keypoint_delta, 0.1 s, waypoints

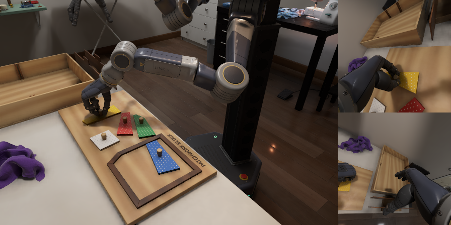R -264 217 889, 0 100 0, -96 0 -28, 96, tips 15 -12 123, 21 106 124, 4 106 125, -13 107 122, -28 104 102. L -236 467 710, 0 100 0, 98 0 -18, 9, tips 15 -32 125, 24 -56 126, 6 -57 125, -10 -40 65, -21 -39 58. Camera 506, -1 56 83, 100 1 0

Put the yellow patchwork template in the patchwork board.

R500500500500500500500499500 L500470500491500502509500498t500496499i499503499m501501500l500500500
